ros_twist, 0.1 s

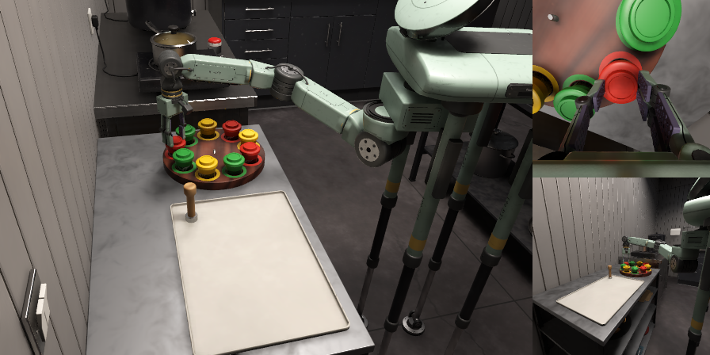R 835 -200 896, 1 0 -100, 71 71 1, 45. Base. Camera 626 1120 1657, -6 -82 -57, -100 4 5

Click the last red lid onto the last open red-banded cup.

twist: {linear: {x: 0.000, y: 0.000, z: 0.000}, angular: {x: 0.00, y: 0.00, z: 0.00}}
gripper: {position: 0.057}
cmd_vel: {linear: {x: 0.000, y: 0.000}, angular: {z: 0.00}}
